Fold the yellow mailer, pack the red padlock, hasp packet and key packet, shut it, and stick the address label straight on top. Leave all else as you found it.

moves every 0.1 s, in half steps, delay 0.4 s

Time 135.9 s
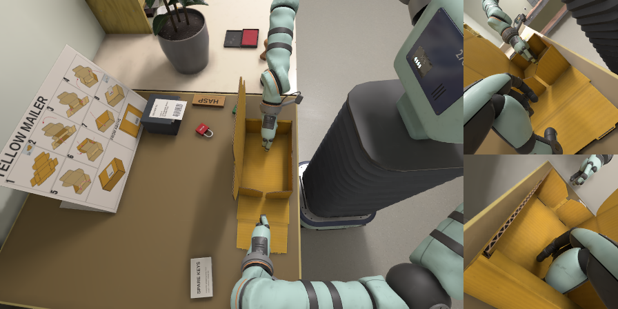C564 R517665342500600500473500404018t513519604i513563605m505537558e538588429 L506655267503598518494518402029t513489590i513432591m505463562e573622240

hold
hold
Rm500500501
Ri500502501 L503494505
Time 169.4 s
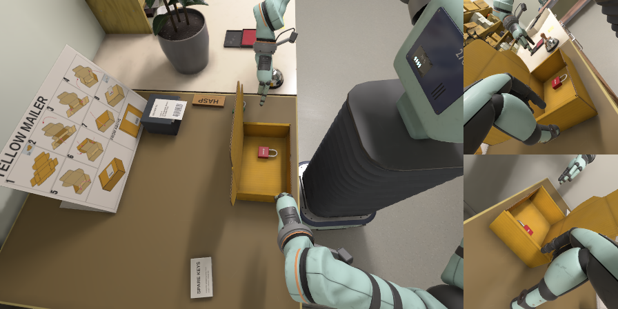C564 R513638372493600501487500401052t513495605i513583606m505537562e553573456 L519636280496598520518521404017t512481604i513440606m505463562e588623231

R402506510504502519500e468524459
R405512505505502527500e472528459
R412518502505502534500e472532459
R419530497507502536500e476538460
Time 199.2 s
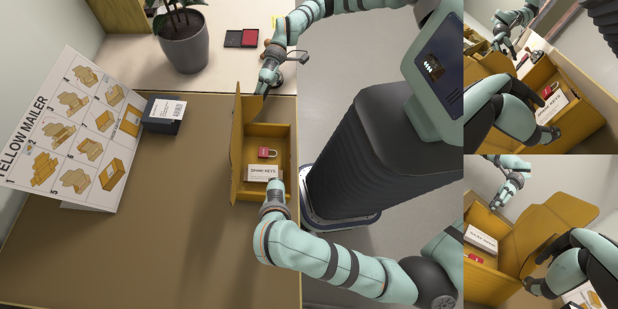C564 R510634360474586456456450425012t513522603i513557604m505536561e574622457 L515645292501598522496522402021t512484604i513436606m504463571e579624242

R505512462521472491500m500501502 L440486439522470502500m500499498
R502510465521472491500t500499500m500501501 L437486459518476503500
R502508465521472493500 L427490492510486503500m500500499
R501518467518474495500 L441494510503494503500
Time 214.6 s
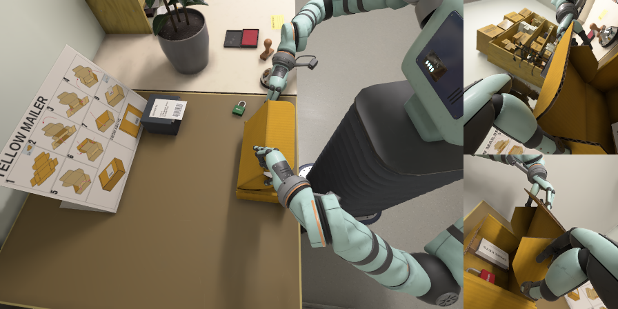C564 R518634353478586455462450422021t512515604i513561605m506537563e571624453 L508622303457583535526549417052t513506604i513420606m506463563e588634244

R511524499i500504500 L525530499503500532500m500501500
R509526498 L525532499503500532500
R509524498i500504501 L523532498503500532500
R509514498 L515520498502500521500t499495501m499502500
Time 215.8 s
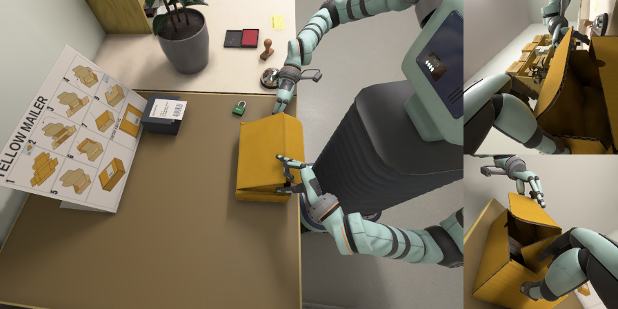C564 R524646352478587455462450422022t512515604i513564606m506537563e578631452 L519634302423550539498559420051t513505604i513420606m505464563e616654260

R458476486530510484500i501518496 Lt501500500
R458482473528512483500i502514495
R457486467526514482500i502508496 Lt503499501
R459486468528514483500i502504498 Lt504498501m500499500
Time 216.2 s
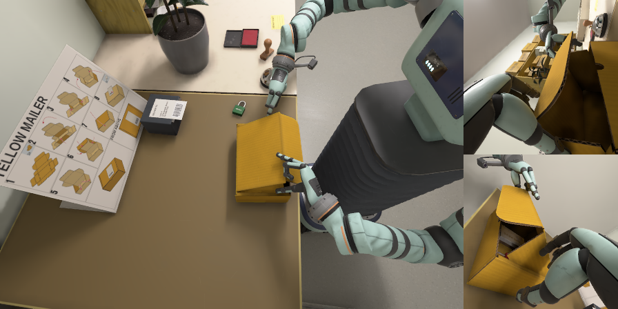C564 R518640358485594468458465416042t512504605i513579605m506537563e569620454 L519634302423550539498559419057t512509603i513415605m505464563e616654260

R459486470527512485500i502502499 Lt505497501
R459490468527512485500i502501499 Lt505496501
R462494464526512482500i502501499 Lt505496501
R468498460526512480500i502502499
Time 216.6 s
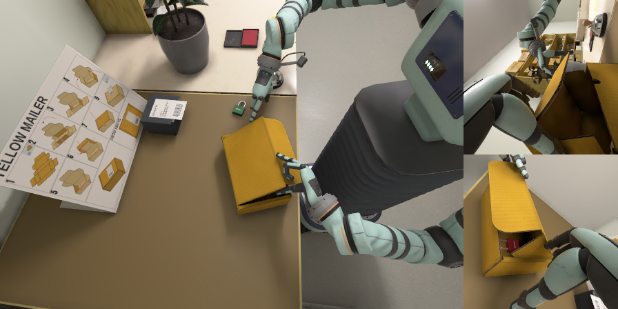C564 R508637354496599489447489416059t512493604i512592602m506537563e553609444 L519634302423550539498559419060t510512602i513414605m505464562e616654260

R476504452526512480500i502503499
R482510445524512480500
R487514442523512479500i502504498
R489518443523512479500 Lt499497501
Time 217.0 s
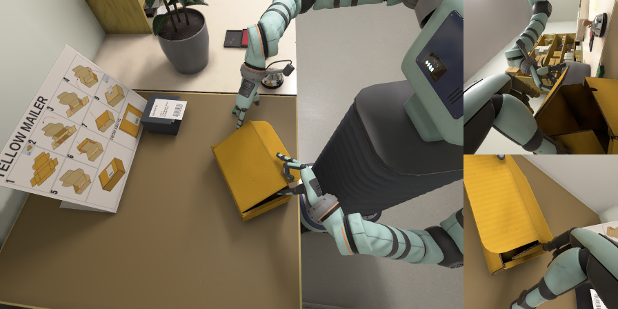C564 R500635348509599509439513422057t512493604i513588604m506537563e542600428 L519634302423550539498559419059t513511603i513414605m505463562e616654260

R495524445522508481500i503505498 Lt498497501
R503532447520502483500i505506498 Lt497495501
R514538465512494489500i506506499 Lt496494501
R523538479505486495500i508504499 L498494506501500498500t496493501
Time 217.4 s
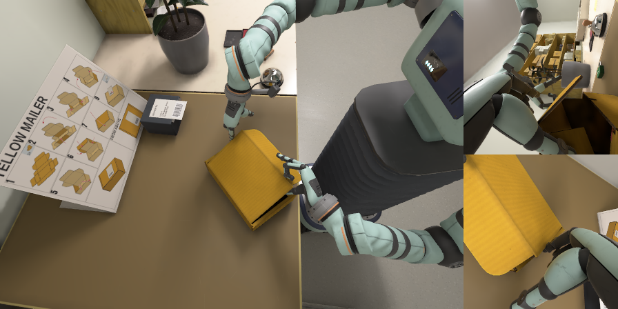C564 R495636338526593525436536432055t512493604i512585605m506537563e537592406 L519635302423550539498559419060t517511603i513414605m505463562e616654260

R524530490501486496500i509503500 L502486499501496488500t497495501
L507478490501492475500t497495501
Ri510500501 L514482494503492468500
Ri511500501 L526492503504494466500t499495501e500488471
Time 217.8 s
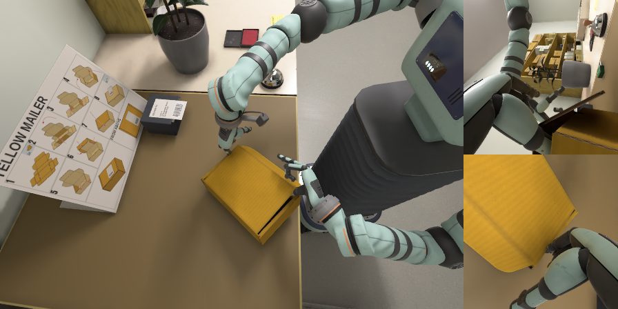C564 R493641329537586536437551441056t512493604i509587604m506537563e539590384 L520634301422550538498559419059t515510603i513414605m505463562e617654260

R510526501507496491500 L533496509504494466500t499495500
R511526505i509503500 L536494512504494466500t499497500
Ri507504499 L536492512504496466500t500500499
Ri506504498 L535494514502496463500t501500499
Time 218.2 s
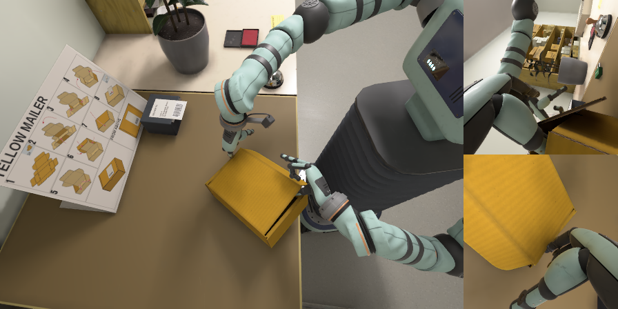C564 R495642328533587535439549438056t512493604i510586604m506537563e539591384 L523632300429562535512559420057t512508603i513414605m505463562e616652254

L534496514502494463500t501499500
Ri502503499 L532498513504494464500t501501501e490482476
Ri497502500 L531498515504494464500t501503501
Ri494499501 L527500516504494466500t501504500
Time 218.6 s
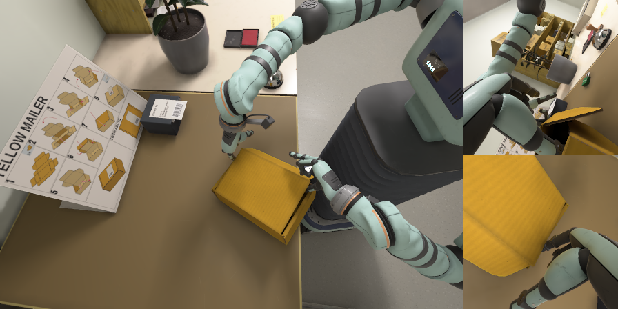C564 R495642327533588535439548437054t512493604i517583606m506537563e539591384 L531632302446577534531556423055t511506603i513413605m505463562e617649248

Ri492498501 L509516511502498478500t500503500
Ri490496501 L491530508500500492500
Ri491499500 L477532506t500501500
Ri494503500 L470528504e496514522
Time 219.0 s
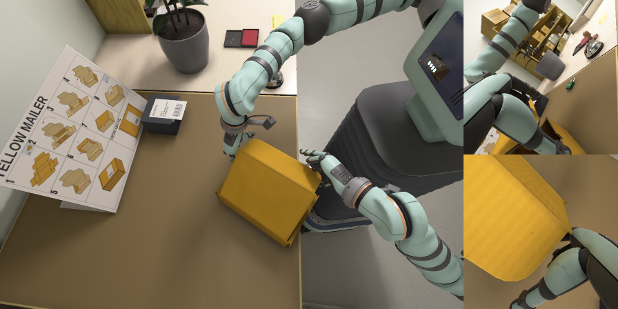C564 R496642325534588535441548436054t512493604i524582605m506537563e539592384 L540632304467588534548547426056t513507603i513413605m505463562e615644242

Ri495507500 L468524503e490512522
L468524503m500500501
Ri495508499 L470528504
Ri494510498 L474528505
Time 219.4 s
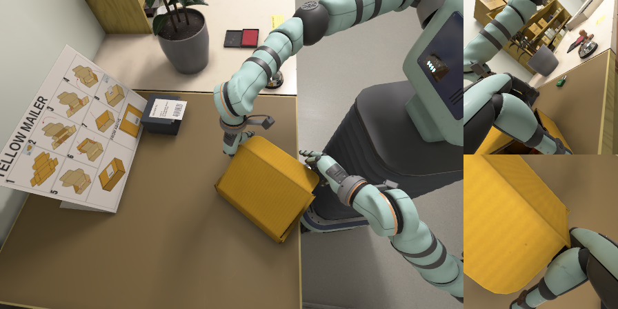C564 R496643326534587536441549436047t512493604i516569607m506537563e539592383 L540638306475591534553542427060t513511603i513413605m505463562e614645242

Ri494511498 L484516504m500500502
Rt501500500
L497500503
Ri495511499
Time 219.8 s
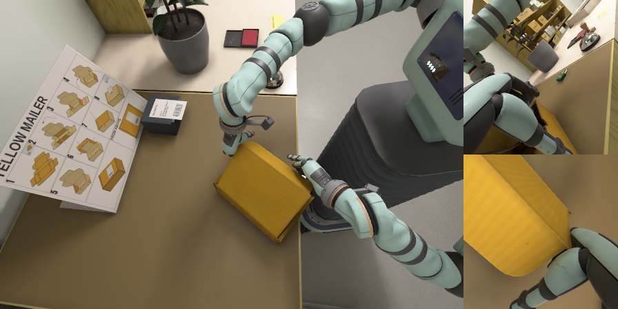C564 R496643326535587535441550436047t512493604i515568607m506537563e539592383 L533644306475591535553542427060t513511603i513413604m505464562e612647246

Ri494512499
Ri494513498
Ri494515497 Lm501499501
R502518513i494516496 L499498504
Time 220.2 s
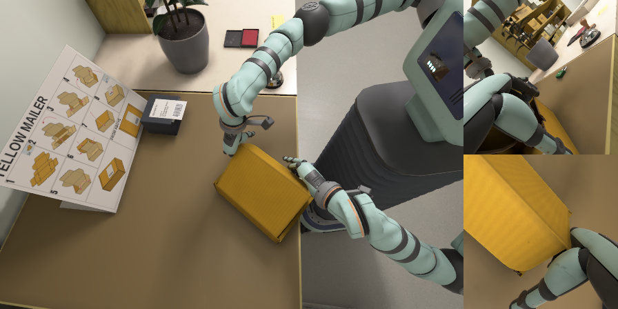C564 R496643326535586535441550436047t513493604i514569607m506537563e539592383 L531646306475591534553543427060t513511603i513413604m505464562e612647247

R501508513i494517497 L506498508
R499496512 L515498515
R500482508i499510498 L520498518
R500472508502498501500i503502500 L528496518m499500500
R491472516498496501500 L542496514m499500499e527510506
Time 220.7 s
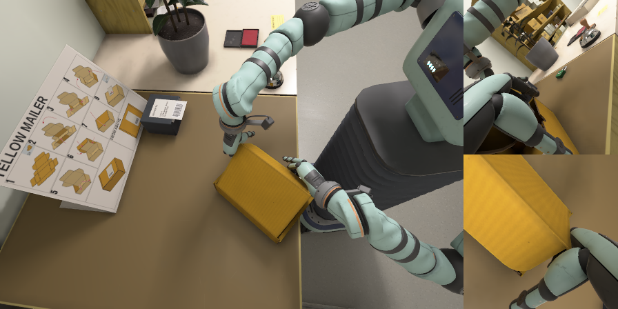C564 R496643326536586536441550436047t513493604i513569606m506537563e539592383 L531646307475591534553542427060t513511603i513413604m506463563e612647247

R480480527493492502500t499500500i503500501 L554498507e541508503
R480494527484486504500 L554504486497500497500e549498487
R486506521478480504500 L548510464495500496500e551488473
R492514514476476505500 L543512452495498496500e552482469
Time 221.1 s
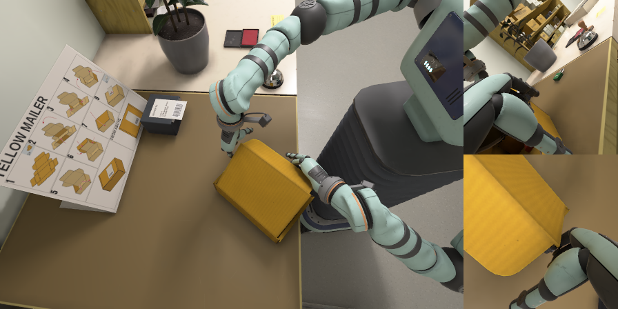C564 R495640328536585538442552438056t513493604i510586604m506537563e539590384 L534646310475591534554542427060t513511603i513413604m506463563e614649248

R497516512476476505500 L540512449493498494500e553480467
R499514510476476505500 L540512449493500494500e550476471
R497514510474474505500 L540512447493500494500e553476474
R497514512474476505500 L538512446493498496500e551474475
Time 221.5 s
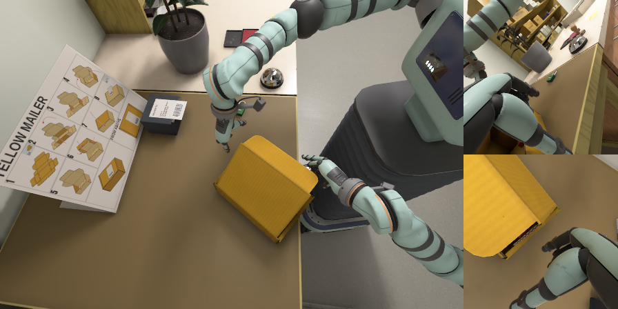C564 R490639333530590532448544427056t513493604i513586605m506537563e538591390 L546647306476592532554540426060t513511603i513413604m505463562e625648245

R497514512474476505500 L530514446493498496500e544474477
R497516510474476505500 L512516445493498494500e524478480
R495518509476476505500 L493516444493498494500e503482482
R497522510476476505500 L477516448493496496500
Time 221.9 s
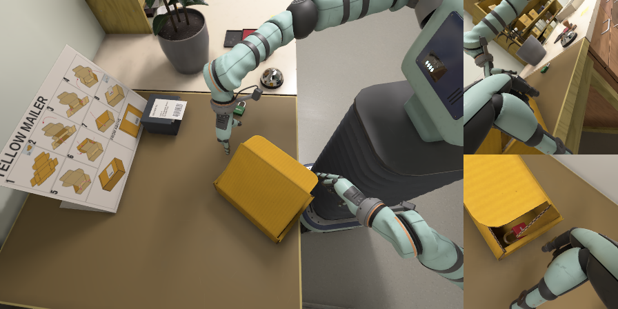C564 R489643334521596519462526411056t512493604i513586605m506537563e538598399 L554650294479594528557535425060t513511603i513413604m505463562e638644239

R500526506475476507500 L468514451495496496500
R502536501475474507500 L466514453495498496500
R505542497477476508500 L466512457495498496500
R510530495486486506500 L474508476
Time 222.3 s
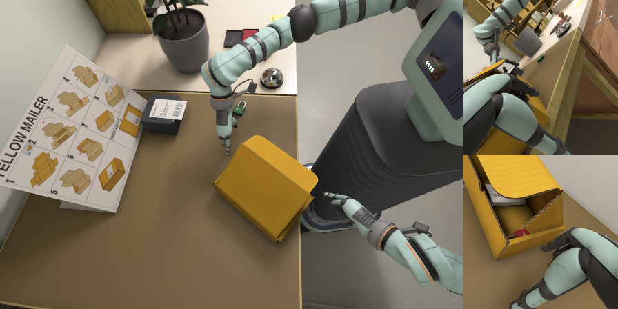C564 R487647335515599504479507403056t512493604i513586605m506537563e540605403 L557654281482596523559529425060t513511603i513413604m505463562e644639235

R512510495 L482502497498498499500
R512500495 L486498506
R512498495500500500500 L485496508
R512498493 L484498506
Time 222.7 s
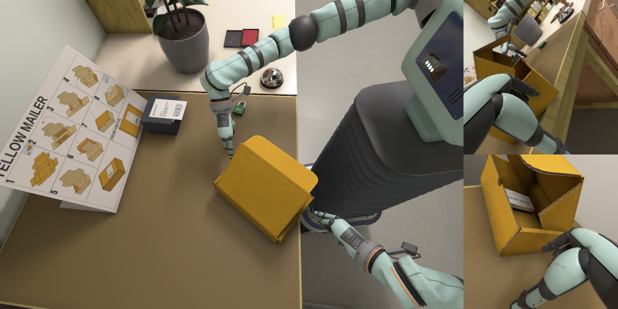C564 R487655335511599488497488401056t512493604i513586605m506537563e542612401 L550658271485597520561525425060t513511603i513413604m505463562e638636231

R510498495 L484498506
L491498504e488508507
hold
R504498501 Li499496498
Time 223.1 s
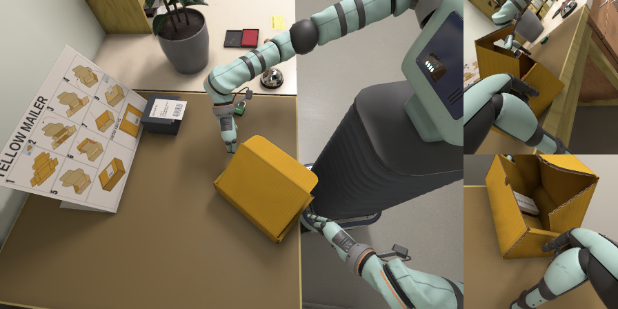C564 R489657333510599486500486401056t512493604i512586605m506537563e543614401 L545658270485597519562524425060t513511603i513413604m505463562e634637231

Ri502501500 Li499495498
Ri502502500 Li499494498
R504498499 L499498504i499493497
R508498500500500500500 L494498507i499493497
